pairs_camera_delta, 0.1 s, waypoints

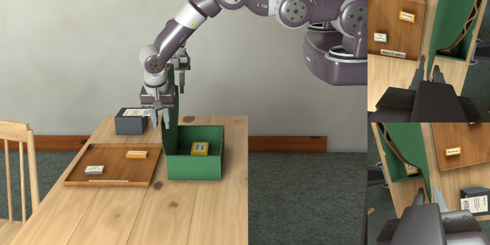R -24 -116 1753, 1 100 6, -99 1 13, 25. L -66 2 1449, 8 77 63, 99 0 -12, 25. Base. Camera 1520, -5 -93 -36

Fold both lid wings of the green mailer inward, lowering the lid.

R: position x=+0 y=+0 z=+0 rotation rx=+0.2 ry=-0.3 rz=+0.0 grip=-5 | L: position x=+1 y=+0 z=+0 rotation rx=-0.6 ry=-0.5 rz=-0.3 grip=-5 | base forward=+0 left=+0 turn_left=+0.0
